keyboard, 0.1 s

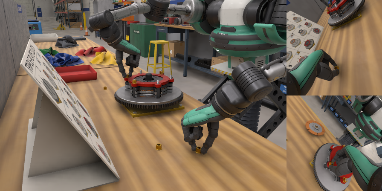R -60 222 903, 1 100 -1, 78 0 62, 3, tips 16 33 125, 16 58 126, 6 45 63, -10 43 56, -22 42 51. L 137 327 545, 0 100 1, 80 1 -60, 3, tips 16 -34 124, 16 -59 125, 7 -45 63, -10 -43 56, -22 -42 51. Base. Camera 342, 0 32 95, 100 1 0

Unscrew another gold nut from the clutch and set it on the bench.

R> e7 z2 thumb 0 -1 0 L> thumb 0 1 0 index 0 -1 0
